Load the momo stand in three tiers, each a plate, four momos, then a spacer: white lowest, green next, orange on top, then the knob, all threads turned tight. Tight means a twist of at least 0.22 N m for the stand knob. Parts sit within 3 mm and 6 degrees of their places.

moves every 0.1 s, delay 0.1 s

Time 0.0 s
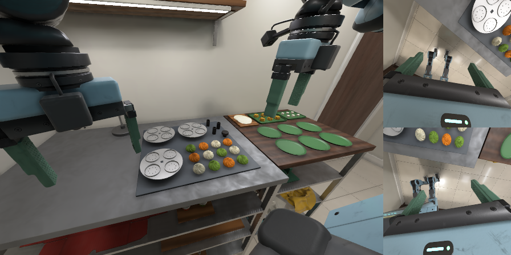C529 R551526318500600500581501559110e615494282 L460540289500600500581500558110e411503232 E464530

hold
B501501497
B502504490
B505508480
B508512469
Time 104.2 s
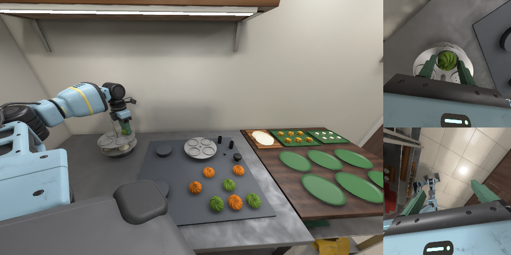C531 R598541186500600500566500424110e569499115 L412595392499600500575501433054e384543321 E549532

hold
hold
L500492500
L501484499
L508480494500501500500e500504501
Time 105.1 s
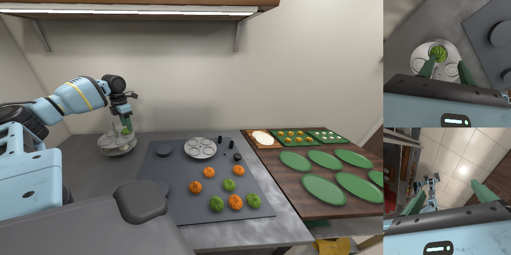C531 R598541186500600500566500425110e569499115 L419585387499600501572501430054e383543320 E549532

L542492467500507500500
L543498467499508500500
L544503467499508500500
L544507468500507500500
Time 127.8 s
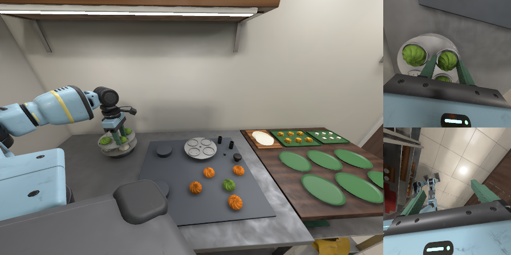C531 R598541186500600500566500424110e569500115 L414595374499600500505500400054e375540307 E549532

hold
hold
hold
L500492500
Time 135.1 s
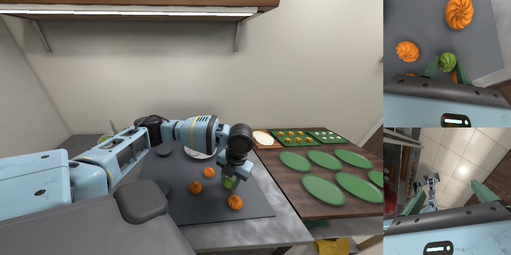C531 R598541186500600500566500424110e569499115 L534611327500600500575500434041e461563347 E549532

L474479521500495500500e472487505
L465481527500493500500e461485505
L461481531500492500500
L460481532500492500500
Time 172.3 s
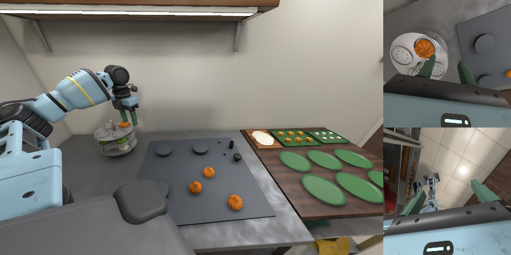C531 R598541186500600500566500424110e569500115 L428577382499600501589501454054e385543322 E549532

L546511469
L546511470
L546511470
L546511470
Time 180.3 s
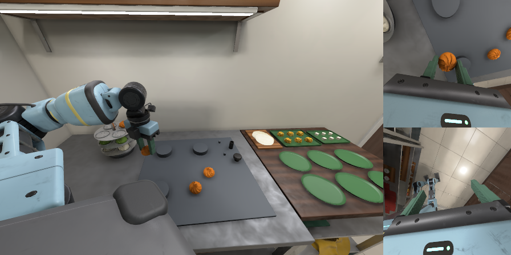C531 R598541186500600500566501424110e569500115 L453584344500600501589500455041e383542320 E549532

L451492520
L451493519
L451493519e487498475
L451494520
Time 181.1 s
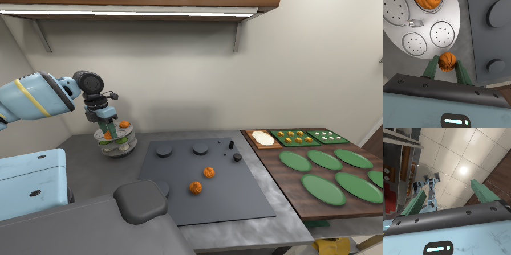C531 R598541186500600500566500424110e569500115 L410578361500600500589500455041e370536297 E549532

L456494518
L466496514500500501500e501492500
L479497509e502488500
L490498504e502490500
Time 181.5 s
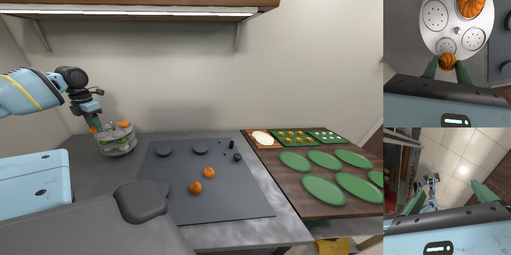C531 R598541186500600500566500424110e569500115 L394576368499600500589501455041e370535296 E549532

L497499501500500500500
hold
L501500500
L502501501
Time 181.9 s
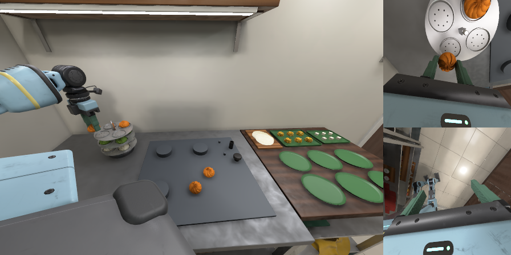C531 R598541186500600500566500425110e569500115 L392575369499600500589501455041e370532296 E549532

L505505504
L507509508
L507515509
L506518508
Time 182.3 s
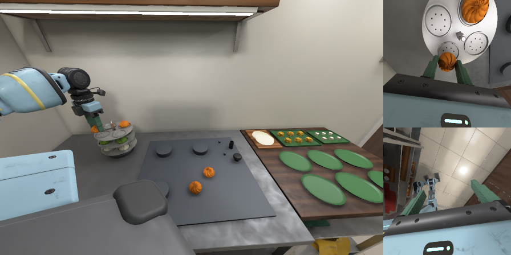C531 R598541186500600500566500424110e569500115 L394578371499600500589501455041e371533298 E549532

L504515504
L501509501500500500513
L500504500
hold
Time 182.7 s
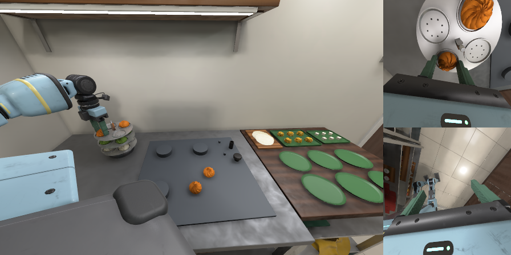C531 R598541186500600500566500424110e569500115 L395584372499600500589501455054e372533299 E549532

hold
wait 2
L500492500
L502484499
L511480497
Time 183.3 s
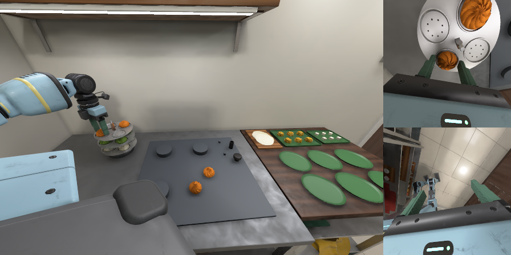C531 R598541186500600500566500424110e569500115 L395581373499600500589501455054e372533300 E549532

L523481494
L537483491e503501507
L547486489e505503512
L552492488e507503515
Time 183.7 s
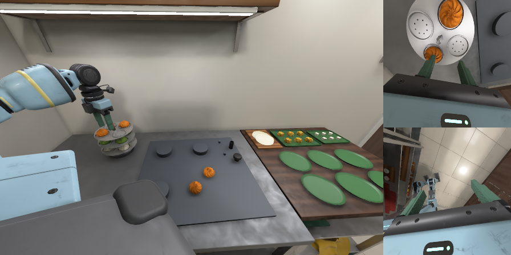C531 R598541186500600500566500424110e569500115 L408574370499600500589501455054e373533301 E549532

L554499487e509503518
L554506487e511506521
L552510487
L552514487
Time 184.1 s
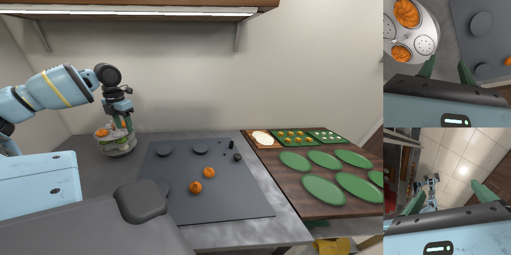C531 R598541186500600500566500424110e569500115 L431574364499600500589501455054e377534309 E549532

L552516487
L552518487
L551518488
L552518488
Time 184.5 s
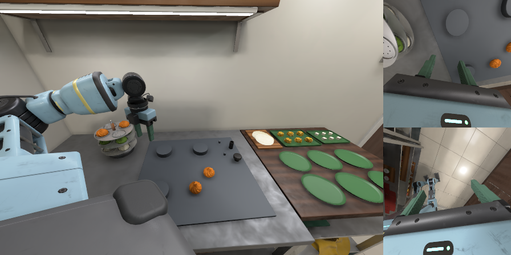C531 R598541186500600500566500424110e569500115 L453581358499600500589501455054e385538321 E549532

L551518488
L551517487
L552517487
L552518487e544523525
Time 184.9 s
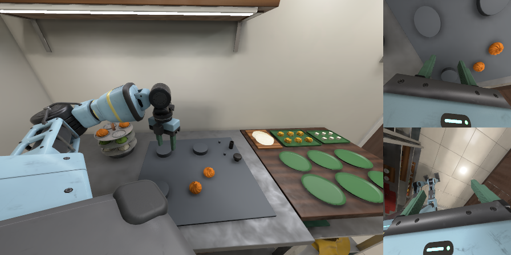C531 R598541186500600500566500424110e569500115 L476589352499600500589500455054e400548335 E549532

L551518487
L551517488
L551518487
L551517488
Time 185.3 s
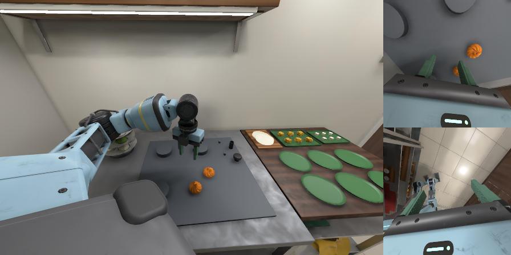C531 R598541186500600500566500424110e569500115 L498596347500600500589500455054e420558344 E549532

L547516488
L536512491
L523508494
L511504498
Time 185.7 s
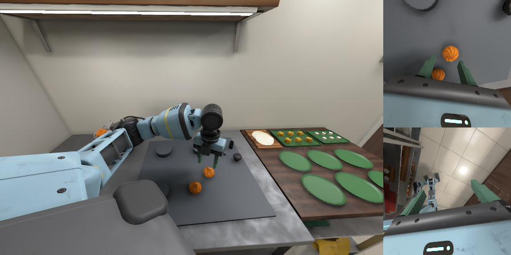C531 R598541186500600500566500424110e569500115 L516603342499600500589501455054e440565347 E549532

hold
hold
hold
hold
L500506499
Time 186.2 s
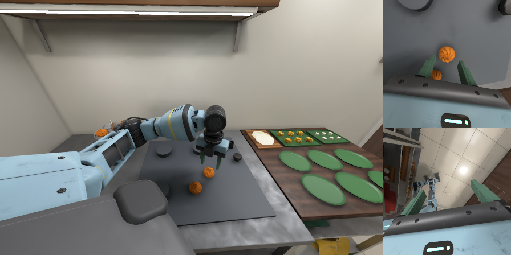C531 R598541186500600500566500424110e569500115 L518603342500600500589500455054e443566347 E549532

L499513499501500500500
L499521500
L499525500500500500497
L500521500500500500496
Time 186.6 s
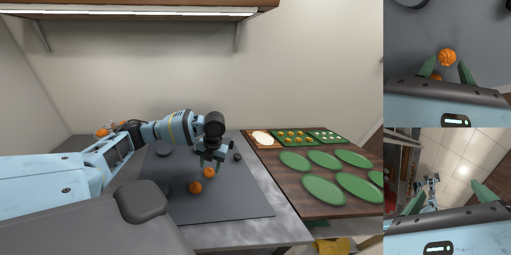C531 R598541186500600500566500424110e569500115 L517610341500600501589501455054e442568347 E549532

L500513500
L500507500500501500497
hold
L500501500500500500497
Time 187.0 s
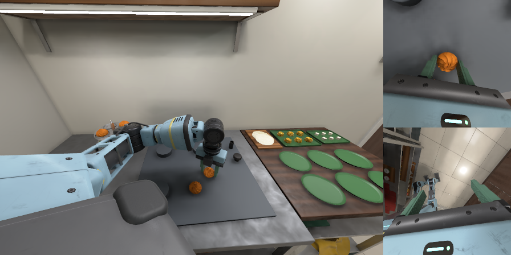C531 R598541186500600500566500424110e569500115 L517615341500600501589501454048e441570346 E549532

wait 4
L500500500500500500497
L500500500500500500496
L500500500500500500509
L500500500500500500497
L500500500500500500496
L500500500500500500509
L500500500500500500497
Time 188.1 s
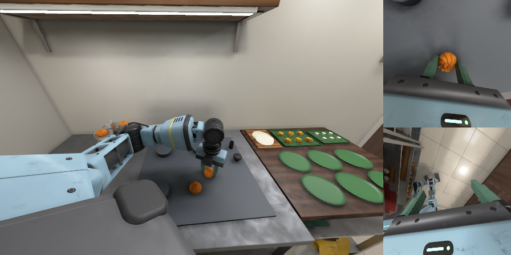C531 R598541186500600500566500424110e569500115 L517615341500600501589501454042e441570346 E549532

L500500500500500500496
L500500500500500500509
L500500500500500500497
hold
L500500500500500500509
L500500500500500500509
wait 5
L500492500e500494502
L499484501e500489503
L492480504500499500500e494489502
L484478508
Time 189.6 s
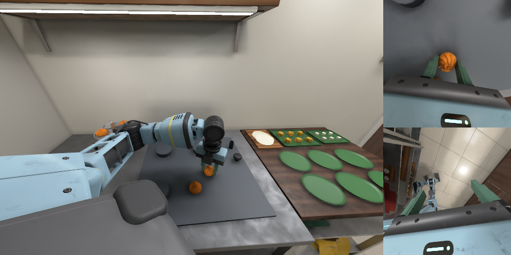C531 R598541186500600500566500425110e569500115 L517611341500600501589501454041e441568347 E549532

L472477515500498500500
L462478520500498500500
L457478522500498500500
L456478522500497500500
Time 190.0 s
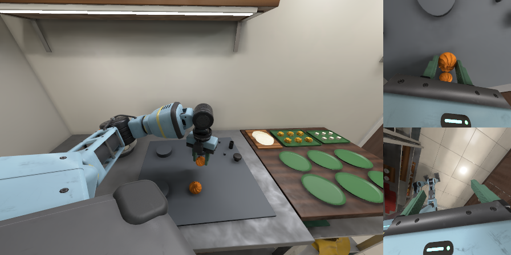C531 R598541186500600500566501424110e569500115 L506602347500600501590500457041e430562346 E549532

L456479522500497500500
L456479523500497501500
L456479523500497501500
L456478523500497500500
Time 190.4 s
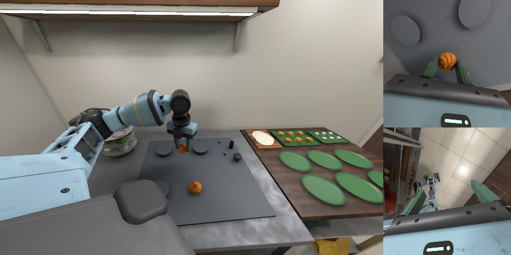C531 R598541186500600500566501424110e569500115 L487593357500600501592501461041e413555342 E549532

L455478523500497500500
L456479522500498501500
L456479523500497501500
L457479523500497500500
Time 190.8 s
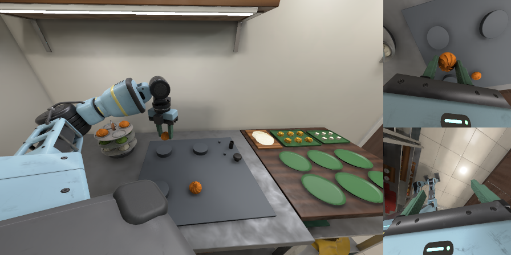C531 R598541186500600500566501424110e569500115 L467583367499600501593501464041e400547335 E549532

L456479523500497500500
L455478523500497500500
L456478522
L456479522500498501500
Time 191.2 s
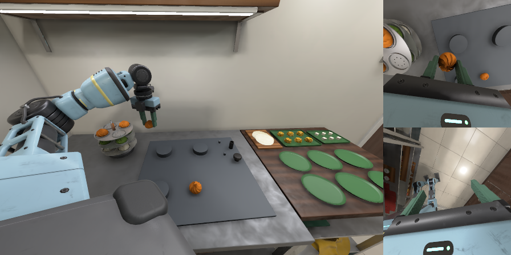C531 R598541186500600500566501424110e569500115 L448574378500600500595500469041e393543330 E549532

L454482522500497501500e495500496
L453486521500497500500
L451492518501497500500
L450498515501497501500
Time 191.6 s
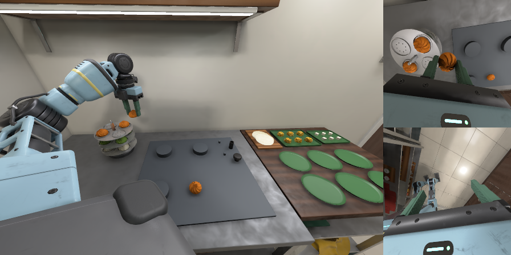C531 R598541186500600500566501424110e569500115 L428566387500600500596500472041e391542327 E549532

L449505512500497501500
L449512509500497501500
L451518506500497501500
L455519504501497500500
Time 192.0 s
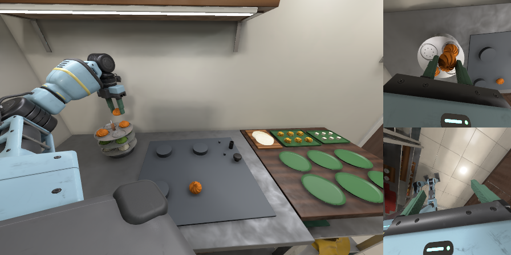C531 R598541186500600500566501424110e569500115 L406568393499600500597501476041e387539323 E549532

L467516502
L479511501500499500500
L491505500
L497501500
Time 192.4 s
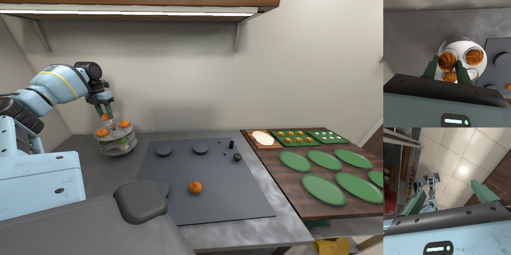C531 R598541186500600500566501424110e569500115 L391575394499600500598501479041e383538319 E549532

hold
hold
L505505497
L508510494
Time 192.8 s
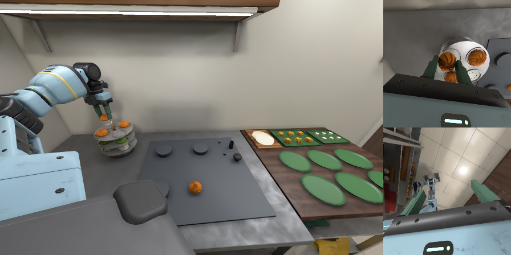C531 R598541186500600500566500424110e569500115 L390575394499600500598501479041e383538319 E549532

L507516493e493503491
L506518494
L504515497500500500500
L501509499500500500513
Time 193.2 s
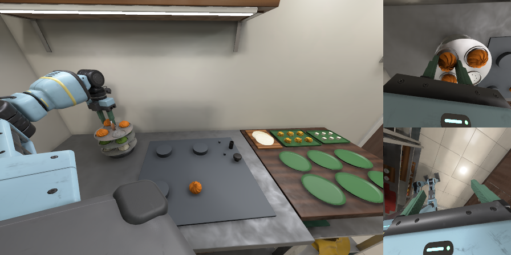C531 R598541186500600500566500424110e569500115 L393582391499600500598501479041e381538316 E549532

L500504500500500500500
hold
hold
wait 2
L501492500
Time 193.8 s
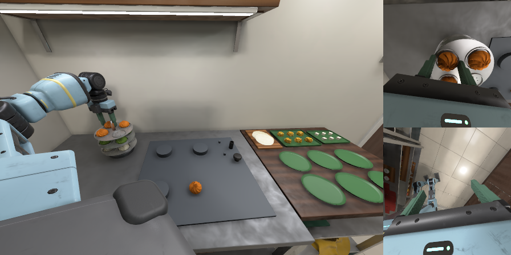C531 R598541186500600500566500424110e569500115 L393584391499600500598501479054e380538316 E549532

L501484500
L505478499
L512476498
L526479495
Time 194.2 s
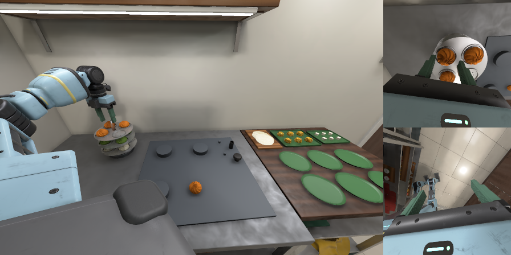C531 R598541186500600500566500424110e569500115 L395576391499600500598501479054e381538316 E549532

L538483493e505495505
L547488489e505490504
L550494486e504490502
L550500481
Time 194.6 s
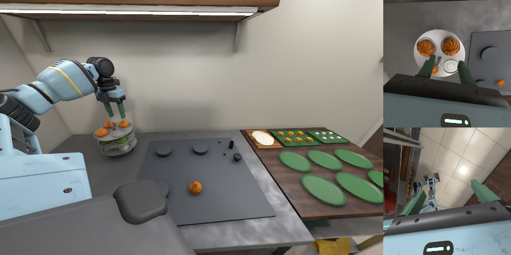C531 R598541186500600500566500424110e569500115 L412570387499600501598502479054e383535318 E549532

L548506477
L546510474
L544514471
L543517469
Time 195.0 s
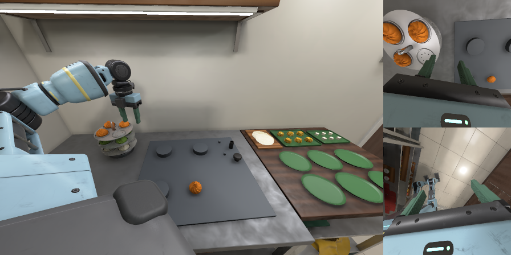C531 R598541186500600500566500424110e569500115 L433573376499600501598501479054e384534319 E549532

L541518469
L541519469
L541518470
L541518469
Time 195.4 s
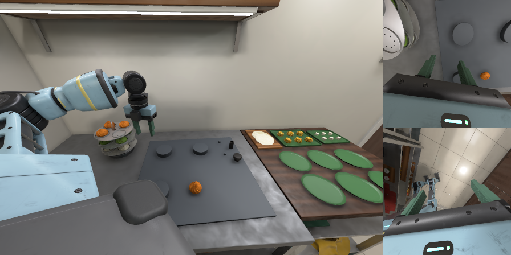C531 R598541186500600500566500424110e569500115 L451580363499600501598501479054e386536322 E549532

L541518469
L542519469500500500500
L541519469
L541519469
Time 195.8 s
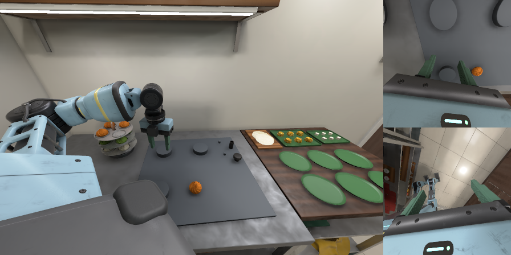C531 R598541186500600500566500424110e569500115 L469588349499600501598501479054e393543330 E549532

L541518470e535529523
L541518469e542528522
L541518469
L540518470
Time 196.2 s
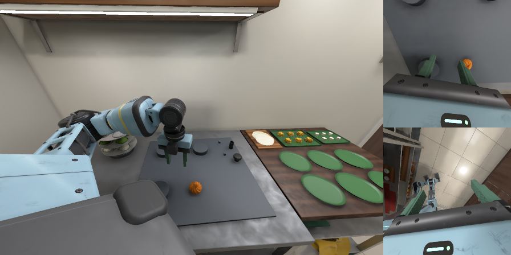C531 R598541186500600500566500424110e569499115 L486596335499600501598501479054e409555340 E549532

L538516472
L529513478
L518508486
L508504493
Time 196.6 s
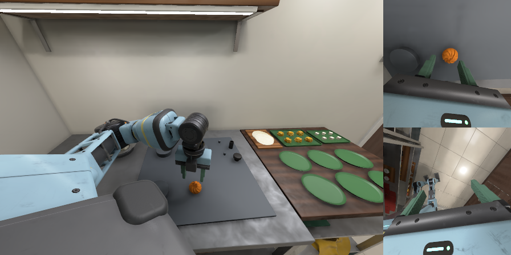C531 R598540186500600500566500425110e569500115 L501602324499600501598501479054e428566345 E549532

hold
L500500500
hold
L500501500
L500506501
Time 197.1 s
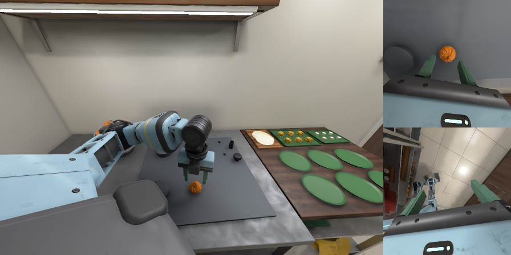C531 R598540186500600500566500424110e569500115 L502603323499600501598501479054e431567345 E549532

L501513501500500499500
L501521501
L500525500500500500497
L500521500500500500496
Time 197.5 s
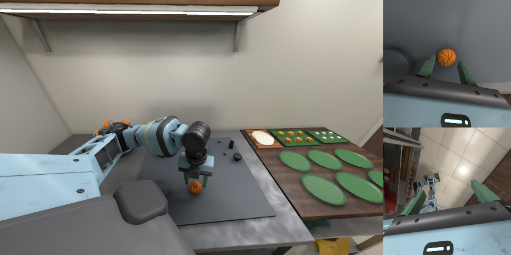C531 R598540186500600500566500425110e569500115 L502610323500600500598500479053e430569345 E549532

L500513500
L500506500500500500497
L500502500
L500501500500500500497
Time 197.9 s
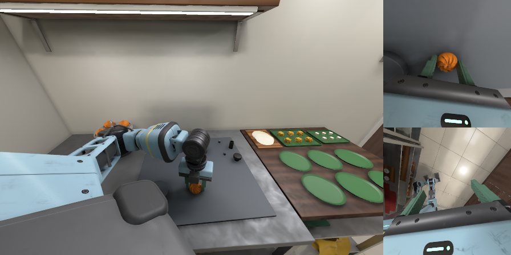C531 R598540186500600500566500425110e569500115 L502615323500600500598500479048e429571344 E549532

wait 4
L500501500500500500497
L500501500500500500496
L500500500500500500509
L500500500500500500497
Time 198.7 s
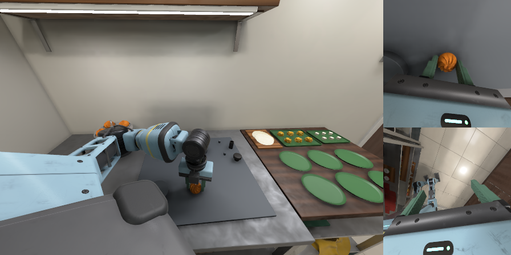C531 R598540186500600500566500425110e569500115 L502615323500600500598500479043e429572344 E549532

L500500500500500500509
hold
L500500500500500500509
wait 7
L500493500
L499484501
L492480504
L482479510
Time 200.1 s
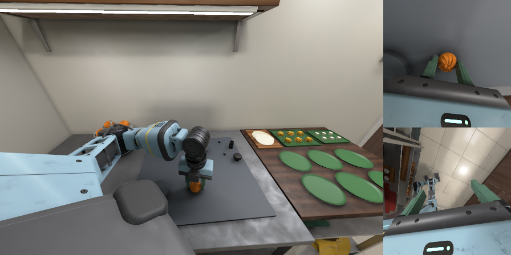C531 R598540186500600500566500425110e569500115 L502611323500600500598500479043e429570344 E549532

L470480516
L461481521
L456483524
L455483525
